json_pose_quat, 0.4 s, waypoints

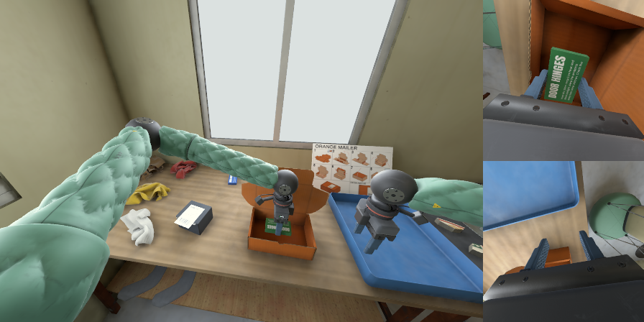R 570 -263 161, 0 0 -100, -100 -10 0, 60. L 617 -1 91, -1 1 -100, 100 8 -1, 59. Base. Camera 150 19 625, 85 24 -48, 26 -96 -1
{"right": {"position": [0.570, -0.263, 0.161], "rotation": [0.001, -0.741, 0.671, 0.002], "gripper": 0.060}, "left": {"position": [0.617, -0.001, 0.091], "rotation": [0.004, -0.678, -0.735, 0.000], "gripper": 0.059}, "base": [0.000, 0.000, 0.000]}

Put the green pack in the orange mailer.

{"right": {"position": [0.570, -0.261, 0.161], "rotation": [0.000, -0.741, 0.671, 0.002]}, "left": {"position": [0.621, -0.001, 0.027], "rotation": [0.000, -0.678, -0.735, 0.001], "gripper": 0.055}, "base": [0.000, 0.000, -0.001]}
